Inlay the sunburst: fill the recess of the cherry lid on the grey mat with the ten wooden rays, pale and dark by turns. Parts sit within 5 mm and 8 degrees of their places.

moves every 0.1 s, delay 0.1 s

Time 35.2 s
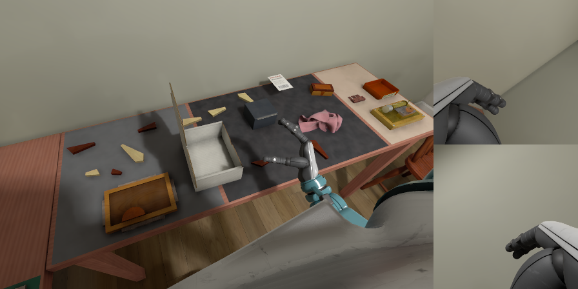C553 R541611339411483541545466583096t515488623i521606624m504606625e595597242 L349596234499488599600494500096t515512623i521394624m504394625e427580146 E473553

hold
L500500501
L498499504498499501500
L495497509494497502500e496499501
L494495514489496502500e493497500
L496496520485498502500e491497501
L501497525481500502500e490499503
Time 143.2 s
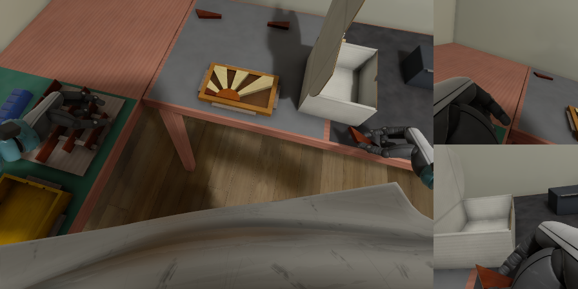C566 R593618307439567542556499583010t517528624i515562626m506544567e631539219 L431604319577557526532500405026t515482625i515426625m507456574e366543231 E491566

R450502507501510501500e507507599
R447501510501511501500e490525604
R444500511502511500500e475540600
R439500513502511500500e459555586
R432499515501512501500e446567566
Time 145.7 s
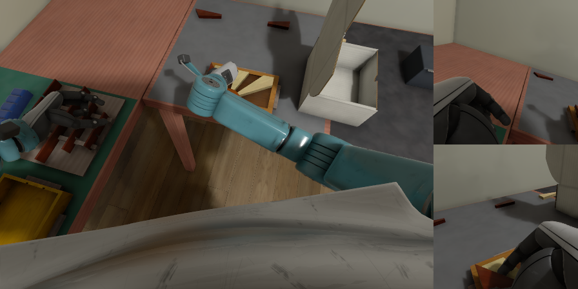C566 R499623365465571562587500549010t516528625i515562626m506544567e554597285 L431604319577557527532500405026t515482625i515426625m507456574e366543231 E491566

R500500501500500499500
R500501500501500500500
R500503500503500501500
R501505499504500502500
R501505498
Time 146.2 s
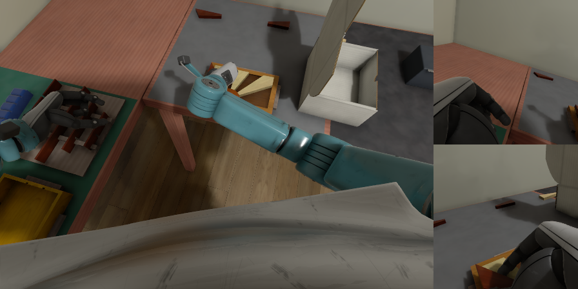C566 R499624365465569563587499549010t516528625i515562626m506544567e555597284 L431604319577557527532500405026t515482625i515426625m507456574e366543231 E491566

R501503497
R502501496
R502500495
R502500495
R502501496
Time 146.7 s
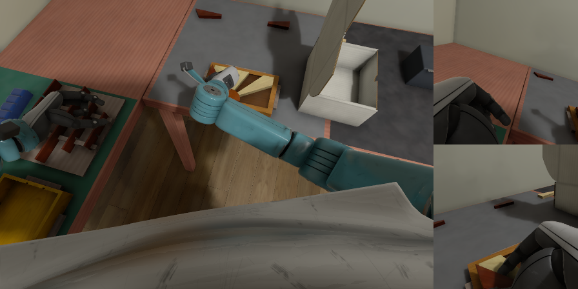C566 R499625364464567565587499549010t516528625i515562626m506544567e556598283 L431604319577557527532500405026t515482625i515426625m507456574e366543231 E491566

R502502496
R502501497t500503499i500498499
Rt500501500i500499500
Rt500499500i500501500
Rt500498500i500501500
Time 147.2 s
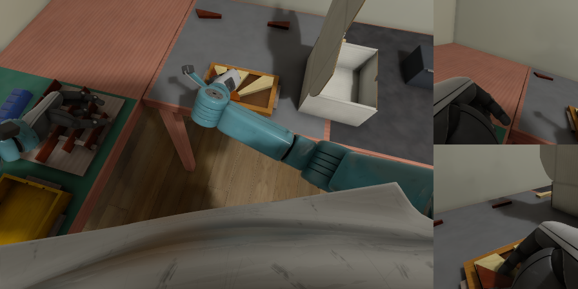C566 R500625362464567565587499549010t516528625i515563626m506544568e557599282 L431604319577557527532500405026t515482625i515426625m507456574e366543231 E491566

Rt500497500i500502500
Rt500497500i500503500
Rt500496500i500504500
hold
Rt500499500m500500501
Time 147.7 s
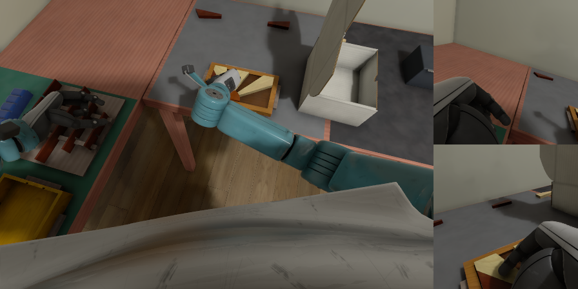C566 R500625362464567565587499549016t516524625i515566626m506544568e557599282 L431604319577557527532500405026t515482625i515426625m507456574e366543231 E491566

Rt500502500i500501500m500499503
Rt499503500m500499504
Rm500499504
Rm500500502
Rm500501502
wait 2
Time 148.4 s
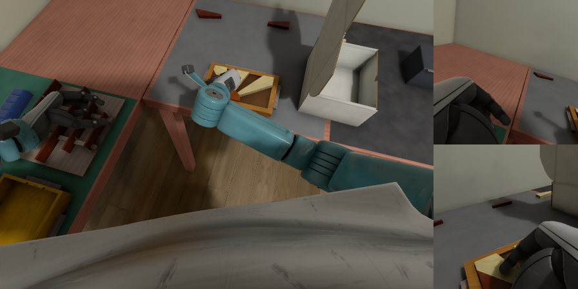C566 R500625362464567565587499549016t516525625i515568626m506544573e557599282 L431604319577557527532500405026t515482625i515426625m507456574e366543231 E491566

hold
Rt499502499
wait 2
Rt499500500
hold
R500498500
R500495500
R500490500
R501486498t500498500i500502499
R509483488t500493500i499506499m500500501
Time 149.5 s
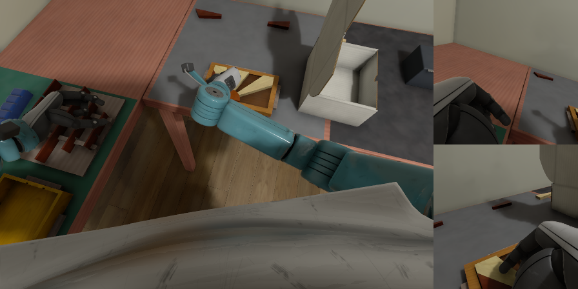C566 R500622362464567565587499549015t515526624i515568626m506544573e558599282 L431604319577557527532500405026t515482625i515426625m507456574e366543231 E491566

R520483476501499500500
R529487465i500504500
R534492459502500501500e535513466
R537496456503501502500
R538498455504501502500
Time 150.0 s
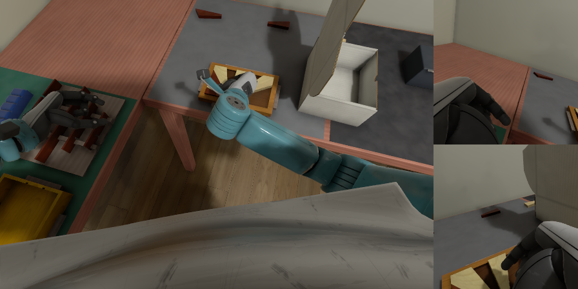C566 R513615346463566566587499550024t515520624i515574625m506544574e574603269 L431604319577557527532500405026t515482625i515426625m507456574e366543231 E491566

R538500455504500502500
R537501455504500502500
R537501455505499503500e551484464
R538502455506498503500e555475466
R538503455506497503500e555467467
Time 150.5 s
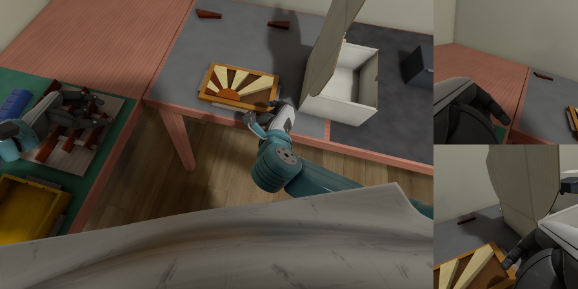C566 R531615325460560570587499550024t515520624i515574625m506544574e594600253 L431604319578557527532500405026t515482625i515426625m507456574e366543231 E491566

R538503455506496503500e552460471
R537502455506496504500e549454477
R538502456505496504500
R538503457504496503500
R539502457504496503500
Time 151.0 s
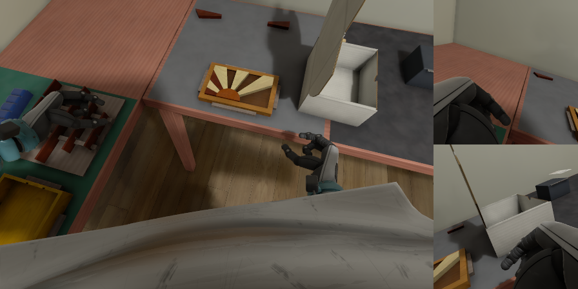C566 R551616302452549572583499556024t515520624i515574625m506544574e621579240 L431604319578557527532500405026t515482625i515426625m507456574e366543231 E491566

R541501459504496503500
R543501461503496502500
R546499465502497502500
R548496470501497501500
R550492487500497500500
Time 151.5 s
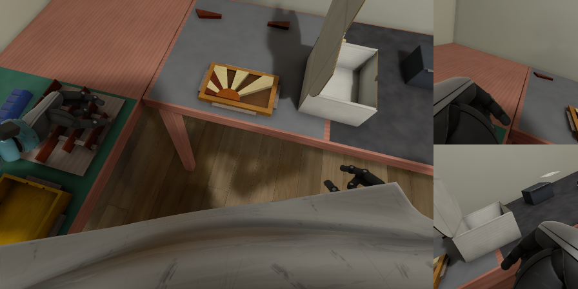C566 R572616280444543571578499562024t515520624i515574625m506544574e633554242 L431604319577557527532500405026t515482625i515426625m507456574e366543231 E491566

R549488507500497500500
R537485530499497499500
R523484546498496498500
R511484555498497498500
R505485557498497497500e491461523
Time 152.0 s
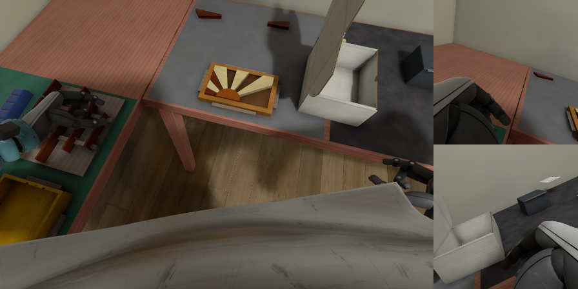C566 R593609287439545565573500568024t515519624i515574625m506544574e634532260 L431604319577557527532500405026t515482625i515426625m507456574e366543231 E491566

R500485557498497497500e490464518
R499484557497496497500e488465515
R497484557497496497500e487468514
R497483556497496496500
R497482555497496496500
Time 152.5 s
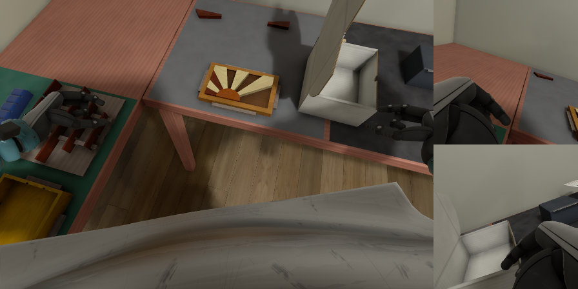C566 R593601319437551558567500574024t515519624i515574625m506544574e627511271 L431604319577557527532500405026t515482625i515426625m507456574e366543231 E491566

R497480555497496497500
R496479555498497498500e487481511
R495477554498497498500e486484513
R494475551499496498500e486486513
R493472548500496499500
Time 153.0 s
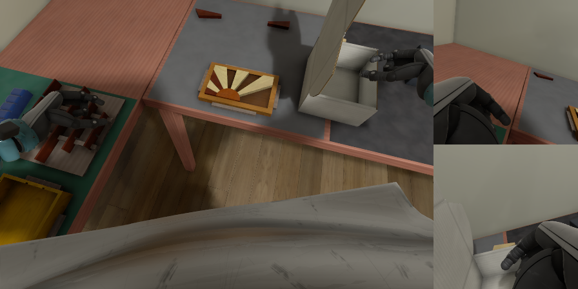C566 R591591345435556552563500578024t515519624i515574625m506544574e621502275 L431604318577557527532500405026t515482625i515426625m507456574e366543231 E491566

R493472539500497499500
R493475528
R495484515500500500500
hold
hold
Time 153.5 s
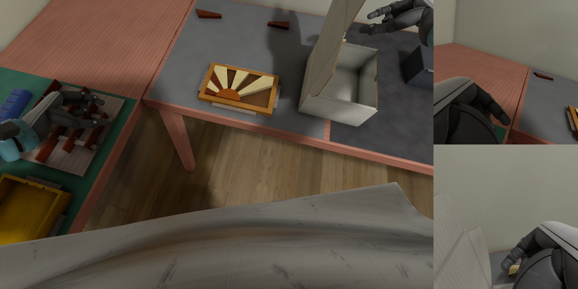C566 R587579363434557548559500581024t515519624i515574625m506544574e616496279 L431604319577557527532500405026t515482625i515426625m507456574e366543231 E491566

hold
hold
B501500498
B504501491
B508503481
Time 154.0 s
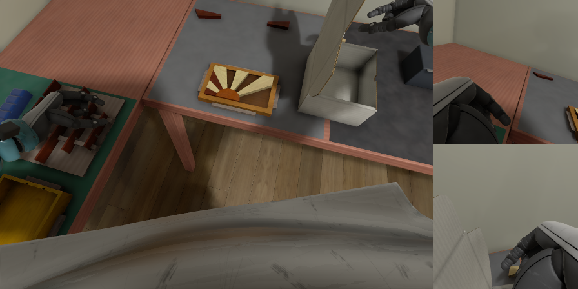C566 R587579363434557549559500581024t515519624i515574625m506544574e616496279 L431604319577557527532500405026t515482625i515426625m507456574e366543231 E491566

B512505470
B517507460
B521508450
B524509442
B527510435
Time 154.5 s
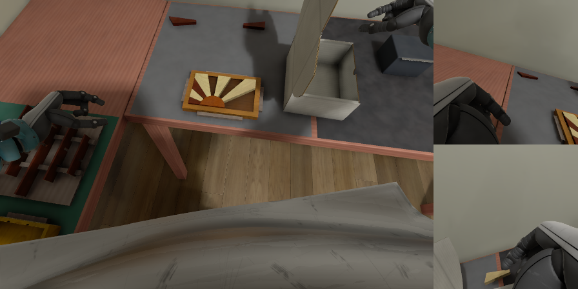C566 R587579363434557549559500581024t515519624i515574625m506544574e616496279 L431604319577557527532500405026t515482625i515426625m507456574e366543231 E491566

B529511430
B531511425
B532511422
B533511421
B533512422
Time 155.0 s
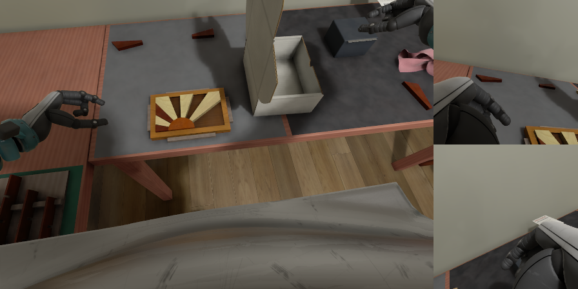C566 R587579363434557548559500581024t515519624i515574625m506544574e615496281 L431604319578557526532500405026t515482625i515426625m507456574e367543225 E491566

B532512424
B530511427
B528510431
B526509437
B523508445
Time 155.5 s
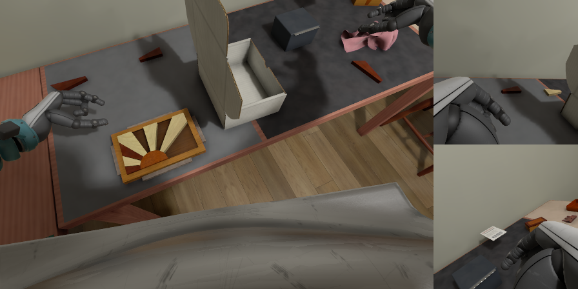C566 R587579363434557548559500581024t515519624i515574625m506544574e615496280 L431604319578557526532500405026t515482625i515426625m507456574e367543226 E491566

B519507454
B515506463
B511505473
B507503484
B503501494
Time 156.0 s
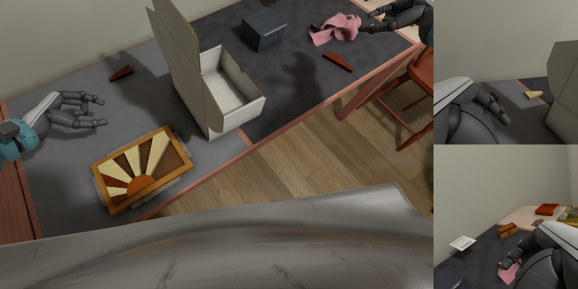C566 R587579363434557548559500581024t515519624i515574625m506544574e616496279 L431604318577557526532500405026t515482625i515426625m507456574e366543230 E491566

hold
hold
hold
hold
hold
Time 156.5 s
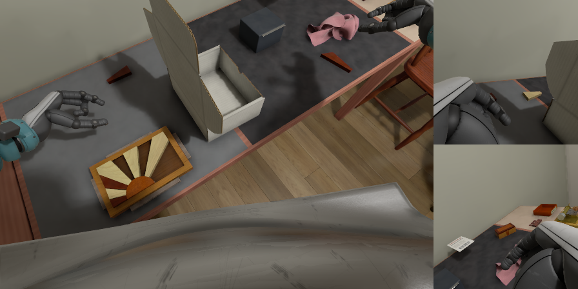C566 R587579363434557548559500581024t515519624i515574625m506544574e616496279 L431604319577557527532500405026t515482625i515426625m507456574e366543231 E491566

L498500500t500499499
L488502500500498500500t500497499i500501500
L476503500500495500500t500494499i500504500m500500498
L463505500500492500500t500499500i500501500m499500500
L454506501500490500500t500496500i500504500m500500499
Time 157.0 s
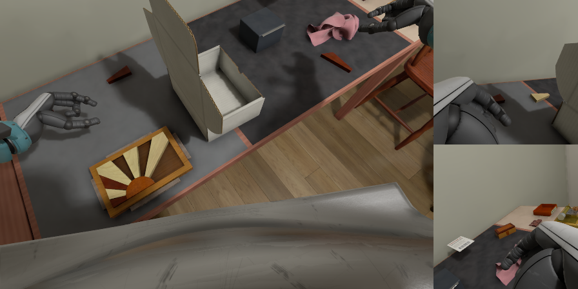C566 R587579363434557548559500581024t515519624i515574625m506544574e616496279 L425605319576557530537500407020t515478624i515428625m507456573e366543228 E491566

L448508501500489500500t500502500i500499500m500500502
L446508501500489500500
L446509501501489500500
L447509501501489500500
L447510501500489500500
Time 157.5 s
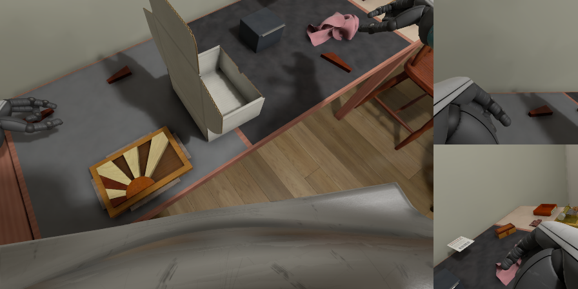C566 R587579363434557548559500581024t515519624i515574625m506544574e616496279 L397609320569557545554501416022t515479624i515427625m506456575e366540222 E491566

L446510501500490500500
L448510502500493500500
L450511502
L451514502
L452517502
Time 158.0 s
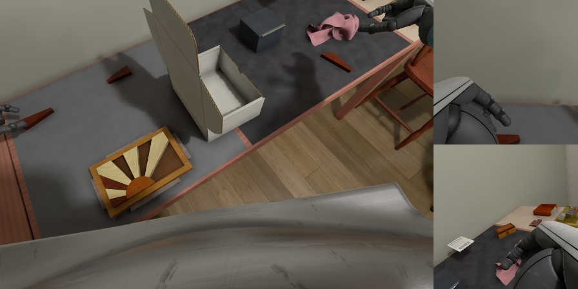C566 R587579363434557548559500581024t515519624i515574625m506544574e616496279 L370615321563557553564501423023t515479624i515427625m506456575e366542223 E491566

L461519501
L472519501
L484513501
hold
hold
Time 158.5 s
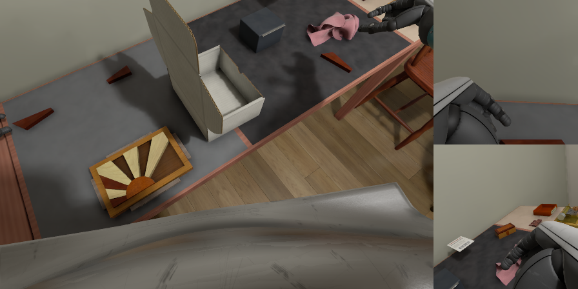C566 R587579363434557548559500581024t515519624i515574625m506544574e616496279 L355623321563557552563501423023t515479624i515427625m506456575e368550232 E491566

hold
L507504505
L513509511
L517513515
L517514515
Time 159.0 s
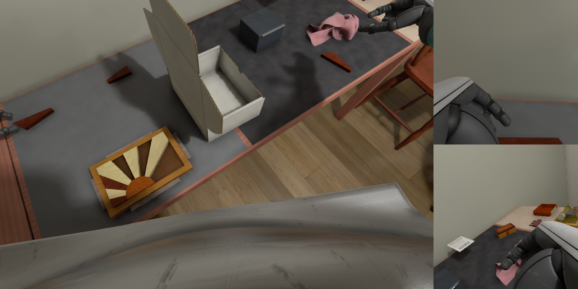C566 R587579363434557549559500581024t515519624i515574625m506544574e616496279 L358625324563557552564501423023t515479624i515427625m506456575e368552233 E491566

L514513512
L510511508
L506509505
L504506503t500498500i500502500
L502503502t500496500i500504500
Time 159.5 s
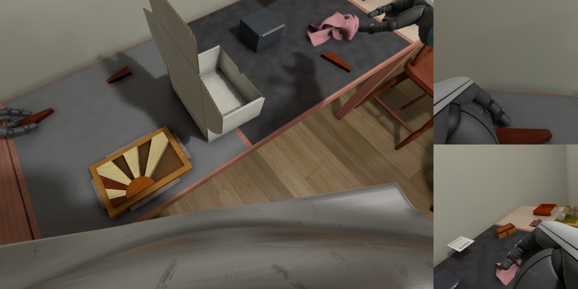C566 R587579363434557548559500581024t515519624i515574625m506544574e616496279 L364631329563557552564501423023t515479624i515427625m506456575e370557237 E491566

hold
Lt500496500i500504500
Li500504500
Lt499497500i499504500
Lt499500500i499504500
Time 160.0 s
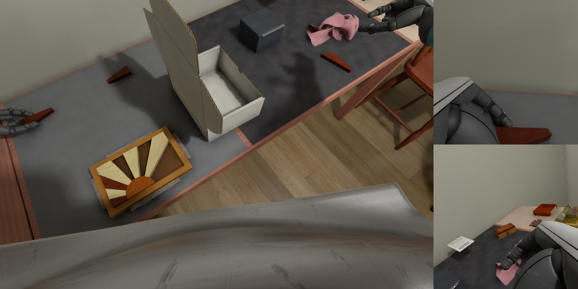C566 R587579363434557549559500581024t515519624i515574625m506544574e616496279 L364631330563558553564501423015t516475624i516433625m506456574e370558237 E491566

Li500501500
Lt500496499i501504499m500500498
Lm500500497
Lt500495499i501505499m500500497
Li500503499m500500497
L500500500t499497500m500500497
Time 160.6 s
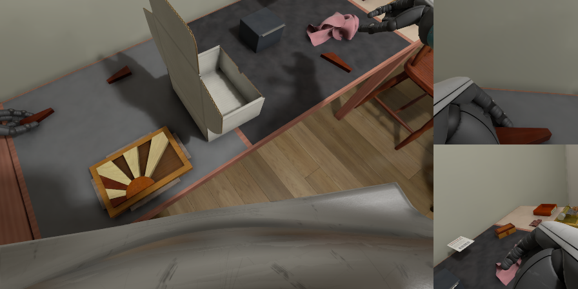C566 R587579363434557548559500581024t515519624i515574625m506544574e616496279 L364631329563557552564501423014t516474624i516435625m507456571e370558237 E491566

Lm500500497
hold
L500498500
L500494500
L500489500
L500484501500501500500
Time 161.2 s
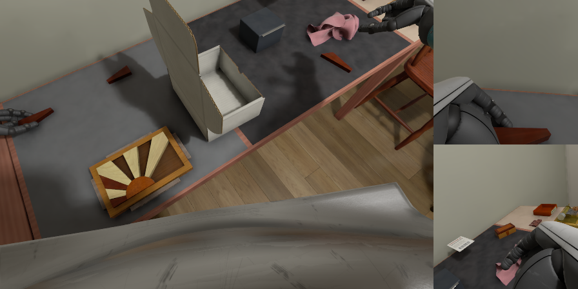C566 R587579363434557548559500581024t515519624i515574625m506544574e616496279 L364630329563558552564501423014t515474624i515435625m507456568e370557237 E491566

L502479501500507500500
L505476500500513500500
L512476498500518500500
L518478496500520500500
L524482494500521500500
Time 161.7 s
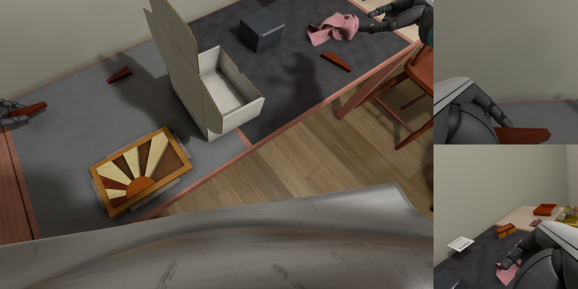C566 R587579363434557549559500581024t515519624i515574625m506544574e616496279 L367620329570558542550501414014t515474624i515435625m507456568e368550237 E491566

L527486493500521499500e500491509
L530490493500521499500
L531492494500521500500
L531495493500521500500
L531496493500521500500t501496499
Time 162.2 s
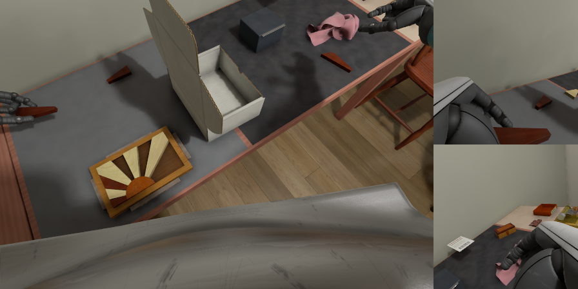C566 R587579363434557548559500581024t515519624i515574625m506544574e616496279 L383612324581558510512501401014t515474624i515435625m507456568e368547242 E491566

L532497494500521500500
L533498494500521500500
L533499493500520500500
L533500493500520500500
L533501493499521499500
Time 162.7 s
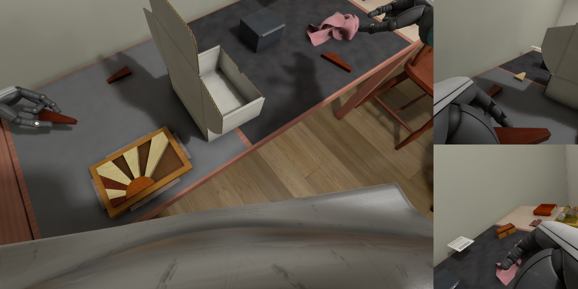C566 R587579363434557548559500581024t515519624i515574625m506544574e616496279 L400611319579558480475501403014t515474624i515435625m507456568e371547250 E491566

L533502493499521499500
L533502493500521500500
L533502493500521500500
L533503493500520500500
L534503493500520500500
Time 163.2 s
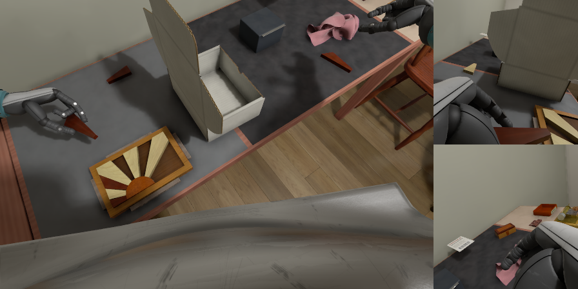C566 R587579363434557549559500581024t515519624i515574625m506544574e616496279 L417612314566557451440501420014t515474624i515435625m507456568e376550261 E491566

L534503493500521500500
L534504493500521500500
L534505492500520500500
L534505492500520500500
L534506492500521500500
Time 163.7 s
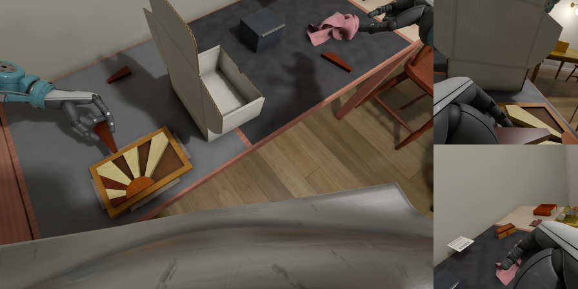C566 R587579363434557548559500581024t515519624i515574625m506544574e616496279 L432614310546557432417501444014t515474624i515435625m507456568e384552271 E491566

L533508492500521500500
L533511492500520500500
L530513493500519500500
L523514494500517500500
L515514496500513500500
